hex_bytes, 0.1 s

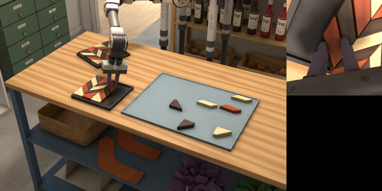R -166 973 1512, -18 98 -5, -95 -19 -25, 23. Base. Camera 1009, -1 56 83, 100 2 0

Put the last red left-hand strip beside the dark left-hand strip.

800800800800800800A6D800800800
